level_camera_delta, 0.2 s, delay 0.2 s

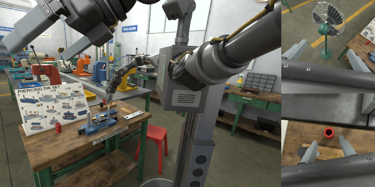R -307 431 1252, -50 84 22, 40 0 92, 58. L -168 6 256, -80 60 -3, 8 15 99, 110. Base. Camera 536, 2 29 96, 100 -6 0

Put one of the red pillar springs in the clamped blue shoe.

R489515509500500500501 L500500500 B500500500
